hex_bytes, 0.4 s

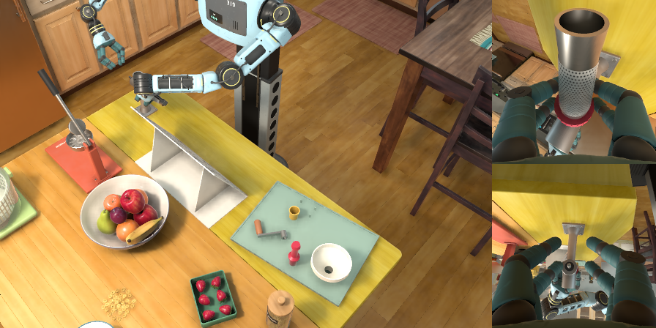R -531 1220 1539, 46 71 -54, 70 9 71, 30, tips 19 -23 131, 19 23 131, -19 23 131, -19 -23 131. L -365 1227 1362, -8 76 64, -62 47 -64, 9, tips 19 14 126, 19 -11 126, -19 -30 131, -19 32 131. Base. Camera 1360, 1 77 63, 100 -1 0

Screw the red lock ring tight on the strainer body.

800800800800800800BAD800800800800800800800800800800800800800800800800800800D5C8028AD84580071888880070189780090689B800800800
